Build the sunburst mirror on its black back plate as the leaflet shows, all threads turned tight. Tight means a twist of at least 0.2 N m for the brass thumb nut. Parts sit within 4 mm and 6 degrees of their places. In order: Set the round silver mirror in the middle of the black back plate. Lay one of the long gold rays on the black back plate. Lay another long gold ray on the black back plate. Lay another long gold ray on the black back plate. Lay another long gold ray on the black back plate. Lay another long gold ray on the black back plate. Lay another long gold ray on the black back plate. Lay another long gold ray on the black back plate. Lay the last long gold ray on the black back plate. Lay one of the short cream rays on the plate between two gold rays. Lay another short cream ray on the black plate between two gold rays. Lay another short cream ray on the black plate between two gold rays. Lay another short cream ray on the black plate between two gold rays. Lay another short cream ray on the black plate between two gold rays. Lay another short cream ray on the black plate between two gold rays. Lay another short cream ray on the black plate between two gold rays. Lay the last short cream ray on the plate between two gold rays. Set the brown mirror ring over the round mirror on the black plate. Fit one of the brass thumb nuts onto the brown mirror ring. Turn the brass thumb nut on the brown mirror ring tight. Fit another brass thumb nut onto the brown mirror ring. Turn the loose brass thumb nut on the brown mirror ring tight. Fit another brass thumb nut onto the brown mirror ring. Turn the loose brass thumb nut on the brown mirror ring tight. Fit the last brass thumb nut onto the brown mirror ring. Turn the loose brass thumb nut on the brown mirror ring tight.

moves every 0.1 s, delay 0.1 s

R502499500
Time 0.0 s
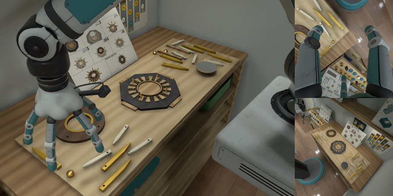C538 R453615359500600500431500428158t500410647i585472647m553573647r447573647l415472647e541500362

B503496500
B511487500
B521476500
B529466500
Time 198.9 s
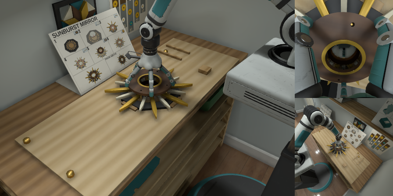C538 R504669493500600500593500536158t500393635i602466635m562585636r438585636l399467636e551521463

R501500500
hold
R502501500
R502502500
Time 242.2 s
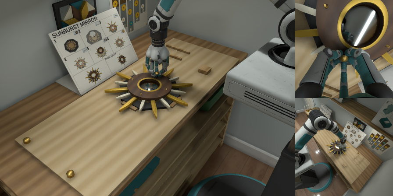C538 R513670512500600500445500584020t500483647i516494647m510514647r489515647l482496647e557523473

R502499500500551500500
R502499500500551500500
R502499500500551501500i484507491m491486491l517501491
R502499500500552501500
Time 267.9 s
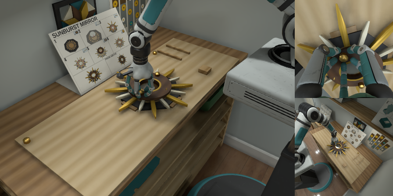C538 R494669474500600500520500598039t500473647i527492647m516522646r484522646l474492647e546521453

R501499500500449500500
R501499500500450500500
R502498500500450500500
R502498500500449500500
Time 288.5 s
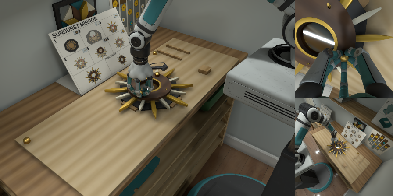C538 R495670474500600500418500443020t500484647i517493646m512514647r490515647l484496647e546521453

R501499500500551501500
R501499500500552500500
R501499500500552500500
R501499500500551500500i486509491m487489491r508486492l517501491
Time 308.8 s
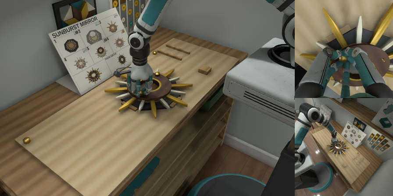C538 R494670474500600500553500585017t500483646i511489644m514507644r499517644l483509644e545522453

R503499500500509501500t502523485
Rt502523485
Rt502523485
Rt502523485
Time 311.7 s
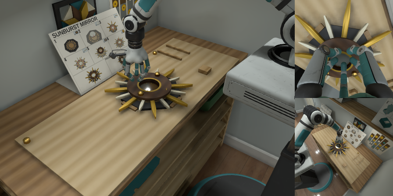C538 R489662493500600500562500578034t500476646i524492647m515520647r485520646l476493647e548523460

B500499500
B501490500
B502475500
B504462500
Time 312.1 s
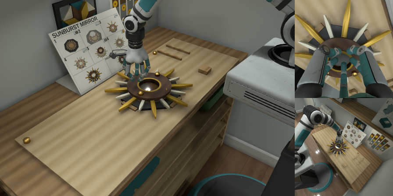C538 R490662494500600500562500578034t500476646i524492647m515520647r485520646l476493647e549523461

B504456500
B504460500
B503474500
hold
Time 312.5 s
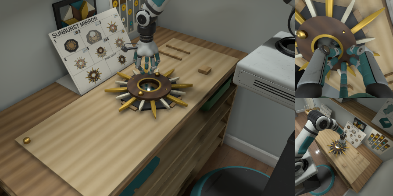C538 R500662507500600500563500578034t500476646i524492647m515520647r485520646l476493647e560523475

hold
hold
hold
hold
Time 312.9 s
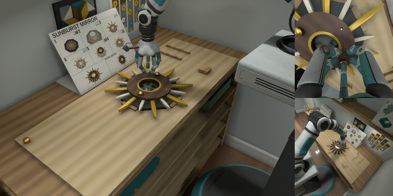C538 R502662509500600500562500578034t500476646i524492647m515520647r485520646l476493647e561523477

hold
hold
hold
R503494509500493500500
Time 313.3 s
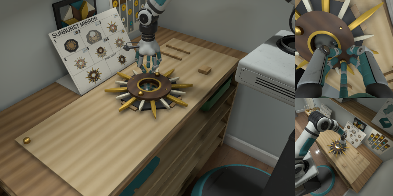C538 R502662510500600500563500578034t500476646i524492647m515520647r485520646l476493647e561523477

R504490521500484500500
R506491534500477500500
R507495543500472500500
R508498549500468500500
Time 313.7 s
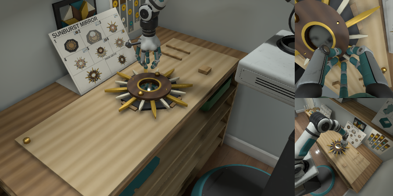C538 R503659518500600500544500590034t500476646i524492647m515520647r485520646l476493647e563523481

R508499551500467500500
R508499551500467501500
R508499551500466501500
R508500551501466500500
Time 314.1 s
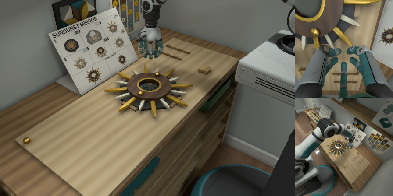C538 R506659540500600499497501600034t500476646i524492647m515520647r485520646l476493647e566530491

R508501551501467500500
R508503550500467500500
R508507550500466500500
R507512547501467501500
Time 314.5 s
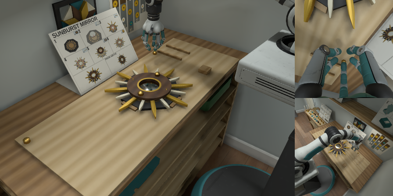C538 R509660563500600499448501585034t500476646i524492647m515520647r485520646l476493647e568541501

R507517541501470501500
R505520528501475500500
R503520515501481500500
R502512506501490501500
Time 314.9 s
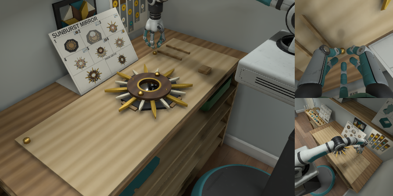C538 R512667581500600499416501554034t500476646i524492647m515520647r485520646l476493647e570561509

hold
hold
R501499499500500500500
hold
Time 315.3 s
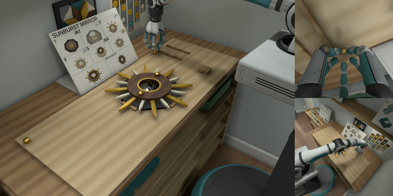C538 R512670583500600500411500546034t500476646i524492647m515520647r485520646l476493647e571565510

hold
Ri499500500m500499500r501499500l494498499
Rl492497501
Rl487495504
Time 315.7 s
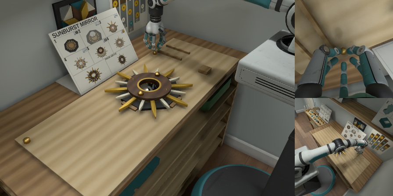C538 R512671582500600500411500546034t500476646i524492647m515520647r485520646l475492646e571565510

Rl487495503
Rl486495503
Rl486496502
Rl486496501
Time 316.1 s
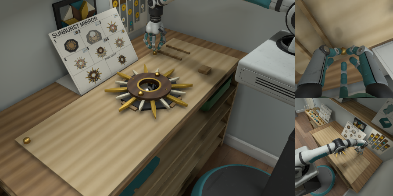C538 R512671582500600500411500546033t500476646i523493647m515520647r486519646l460487650e571565510

Rl486495500
Rl486495500
Rl486495499
Rl486496498
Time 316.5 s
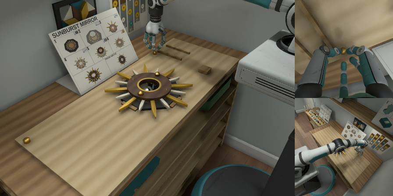C538 R512671582500600500411500546033t500476646i523493647m515520647r486519646l442481651e570565510

Rl486496497
R501500499l493498499
R501505499l493498498
R501510499l493498498
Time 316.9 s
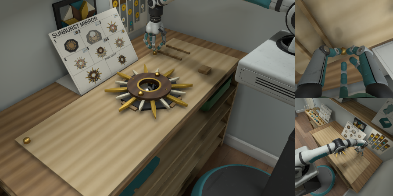C538 R512671582500600500411500546033t500476646i523493647m515520647r486519646l427476649e570565510

R501514499500499500500l493498498
R502515498l493498498
R501511499l493498497
R501507499l493497497
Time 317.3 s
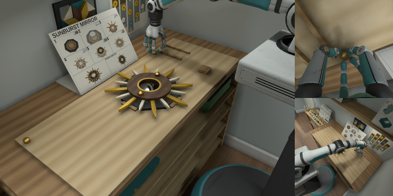C538 R512677582500600500411500545033t500476646i523493647m515520647r486519646l419474647e570570510

R501503499l493497497
Rl493498497
Rl493498497
Rl493498497
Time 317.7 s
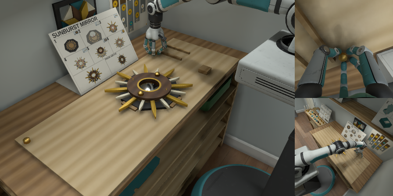C538 R512679582500600500411500545033t500476646i523493647m515520647r486519646l411471643e570573510

Rl494498496
Rl494498496
Rl494498496
R502499499l494498496
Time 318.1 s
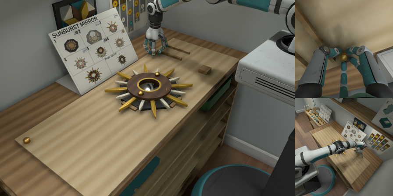C538 R512679582500600500411500545033t500476646i523493647m515520647r486519646l404469640e570572510

Rl494498496
Rl494498496
Rl495498496
Rl496498497
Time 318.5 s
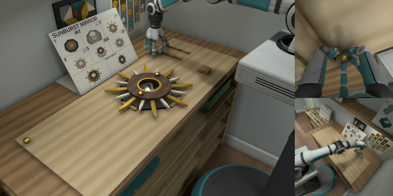C538 R512679582500600500411500545033t500476646i523493647m515520647r486519646l396466635e570572510

Rt500505500i497501500m498498500r502498500l497499498
hold
Rt500505500m498498500r502498500l498500499
Rt500505500i497501500m498498500r502498500l498499499
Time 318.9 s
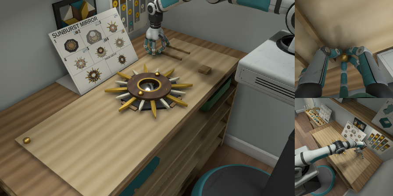C538 R512679582500600500411500545028t500479646i521493647m513518647r487518646l392465631e570572510

Rt500505499i497501500m498498500r502497500l498499498
Rt500505499i497501500m498498500l498499498
Rt500505499i497501500m498497500r501497500
Rt500505499i497501500
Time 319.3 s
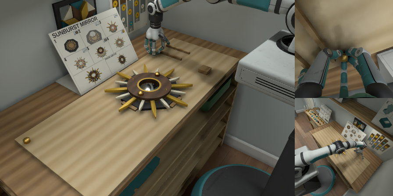C538 R512679582500600500411500545023t500483647i518494647m511516647r488518647l390464630e570572510

R501499499t500505499i497501500m499497500r500496500
Rt500505499i497501500
Rm499497500r500496500
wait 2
R501488499500497500500t500504498m498497498r503497498l528509517
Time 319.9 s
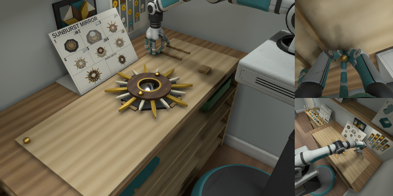C538 R512679582500600500411500545022t500483648i516495648m511515649r487517649l390464630e570572510

R501476497500492500500l530510517
R498469491500483500500
R495471482500472500500l512504504
R491475470500462500500r503496498l507502501
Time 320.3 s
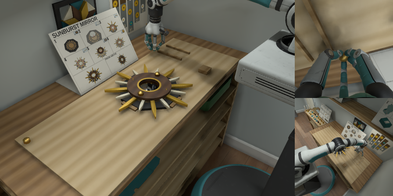C538 R511669579500600500404500527022t500483648i516495648m511515648r487518649l418473646e570562509

R488480460500456500500
R485486455500454500500l504501500
R485491453500453499500l504502500
R485494453500452499500l504502500
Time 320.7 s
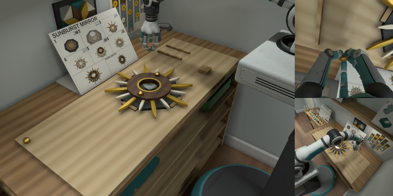C538 R505662562500600500408500461022t500483648i516495648m511515648r487518649l424475647e567546502

R485496453500452500500l504501500
R486498453499453500500l504501500
R486498453499453500500l504501500
R485499453499453500500l504501500
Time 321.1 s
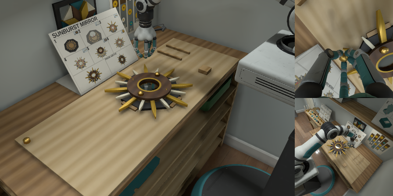C538 R498661541500600501457501410022t500483648i516495648m511515648r487518649l429477647e563537492

R485499453500453500500l504501500
R486499453500453500500l504502500
R486499453499453500500l504502500
R486502455499455500500l504502500
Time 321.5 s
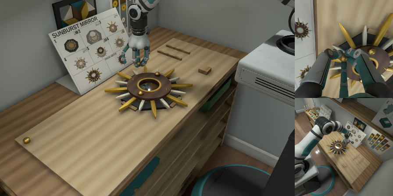C538 R491661520500600501528501404022t500483648i516495648m511515648r487518649l434479647e558532482

R487505459500458500500l504501500
R491509470500465500500l504501500
R495511481499475501500l505501500
R498507492499487501500l505501500
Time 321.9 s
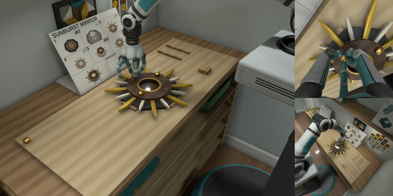C538 R486665504500600501576500435022t500483648i516495648m511515648r487518649l438480647e554532474

R501502498l505501500
Rl505502500
Rl505502500
Rl505502500
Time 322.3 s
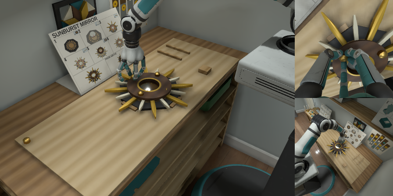C538 R485666503500600500581500441022t500483648i516495648m511515648r487518649l444482647e553533473

Rl505502500
Rl505502500
Rl505502500
Rl505501500
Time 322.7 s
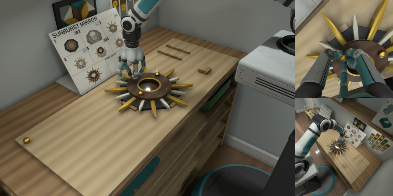C538 R485666503500600500581500441022t500483648i516495648m511515648r487518649l449484647e553533473

Rl505501500
Rl505501500
Rl505502500
R501499501l505502500
